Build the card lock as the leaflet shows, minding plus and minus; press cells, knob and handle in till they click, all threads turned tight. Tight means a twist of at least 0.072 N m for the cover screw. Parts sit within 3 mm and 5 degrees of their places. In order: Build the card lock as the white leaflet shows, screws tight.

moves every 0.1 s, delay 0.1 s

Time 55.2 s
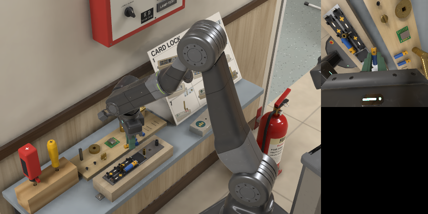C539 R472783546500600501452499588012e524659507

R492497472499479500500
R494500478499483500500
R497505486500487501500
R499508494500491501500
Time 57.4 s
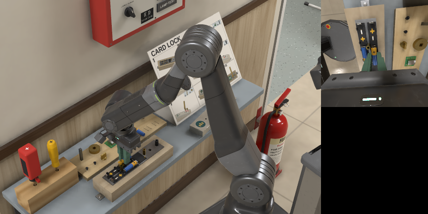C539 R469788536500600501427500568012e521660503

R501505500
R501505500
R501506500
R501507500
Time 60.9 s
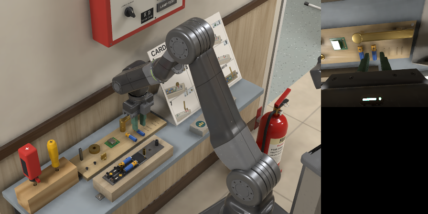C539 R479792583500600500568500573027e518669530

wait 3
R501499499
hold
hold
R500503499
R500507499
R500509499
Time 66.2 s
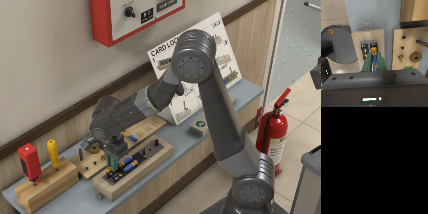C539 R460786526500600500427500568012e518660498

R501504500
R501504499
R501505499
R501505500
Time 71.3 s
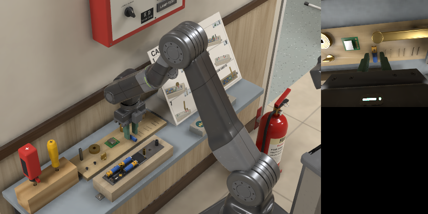C539 R472797576500600500568500573027e512671527

hold
hold
R500499499500500500472
hold
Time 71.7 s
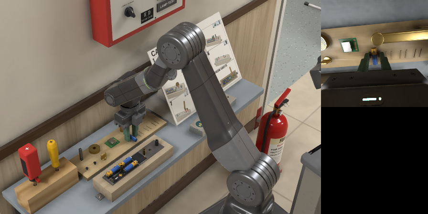C539 R472798576500600500568500573027e512671527

hold
hold
hold
hold
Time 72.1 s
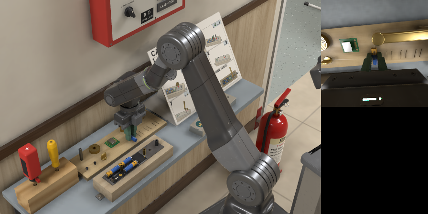C539 R472798576500600500568500573013e512671527

hold
hold
R501491497500505501500
R500483493500511501500
R499479482501519500500
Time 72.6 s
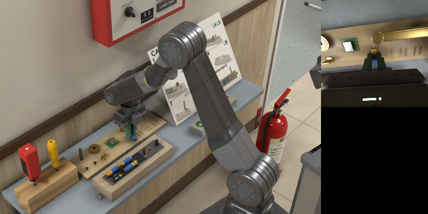C539 R472795574499600500574500567012e514669525

R497479470500526499500
R495479460500532500500
R494480454500537500500
R494483450499539500500
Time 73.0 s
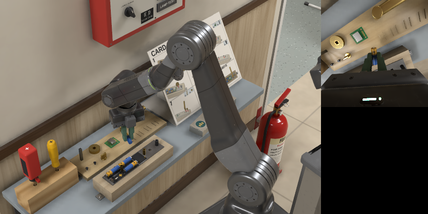C539 R470786558500600501597499525012e519662513

R494488448499539501500
R494492450500537501500
R494495454500534500500
R495498460499530500500
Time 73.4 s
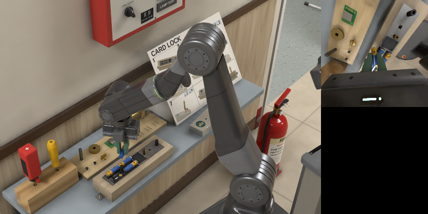C539 R467782536500600501595500470012e524658502

R496499465499526501500
R497501472499522501500
R498504478499518500500
R499507487500514500500
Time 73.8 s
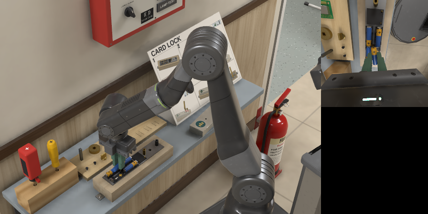C539 R465783523500600500579500439012e524658496

R500509495500509500500
R501506499500505500500
R501502500
hold
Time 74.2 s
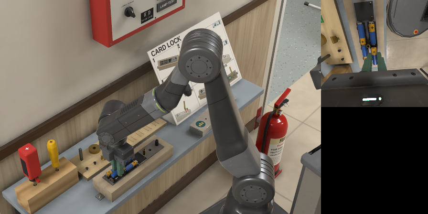C539 R465785521500600500573500432012e522658496

hold
hold
hold
R501500501
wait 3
R501500500
R501502500
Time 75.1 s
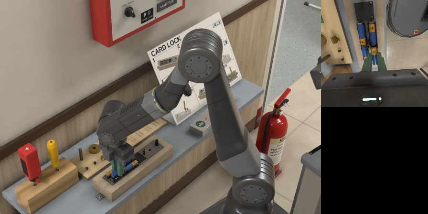C539 R465786521500600501573500432012e522658496

R501504500
R501504500
R501504500
R501504500
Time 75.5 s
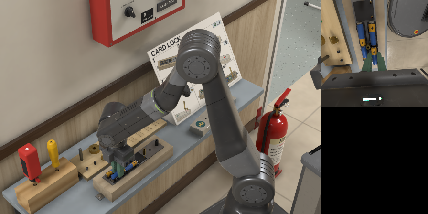C539 R465788521500600501573500432012e520659496

R501505500
R501505500
R501505500
R501507500
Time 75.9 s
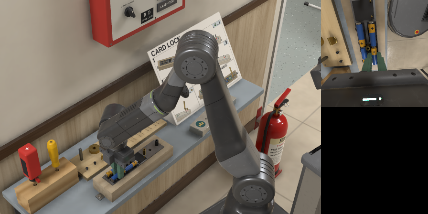C539 R465789521500600501573500432012e519660497

R501506500
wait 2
R501502500500500500510
R501500500500500500505
hold
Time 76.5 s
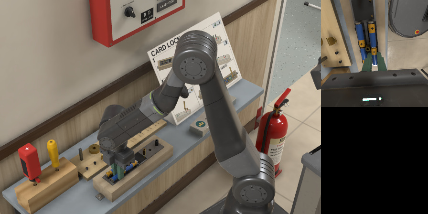C539 R465790521500600501573500432012e519660497

hold
hold
hold
hold
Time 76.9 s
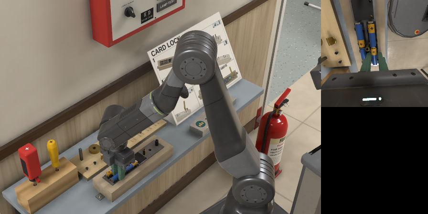C539 R465790521500600501573500432017e519660497

hold
R501490500
R501482502500497500500
R499482512500486500500
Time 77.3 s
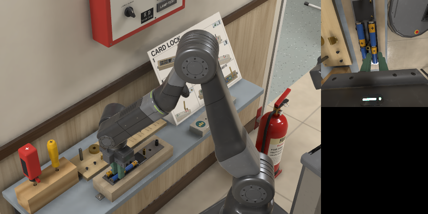C539 R465786522500600501575500433017e522659496

R496486525500474500516
R493492535499467500500
R493499541500463500500
R493506543500462500500
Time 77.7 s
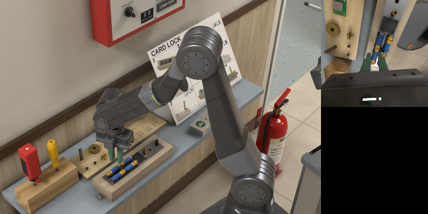C539 R462783536500600500597500475019e520660503

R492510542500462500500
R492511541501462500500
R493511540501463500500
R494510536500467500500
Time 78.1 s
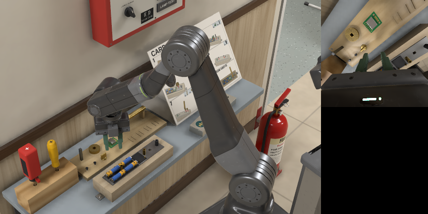C539 R458787555500600500595500532033e512666513

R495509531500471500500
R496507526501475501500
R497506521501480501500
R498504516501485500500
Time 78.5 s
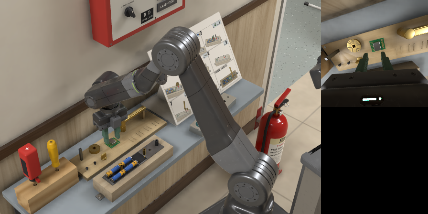C539 R456791567500600500575500566033e508671521

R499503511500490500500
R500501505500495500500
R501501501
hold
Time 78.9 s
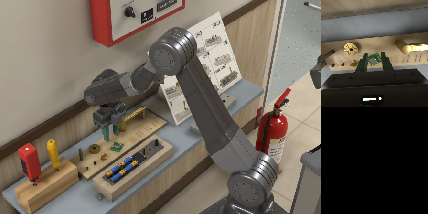C539 R455792570500600500568500573033e506673522

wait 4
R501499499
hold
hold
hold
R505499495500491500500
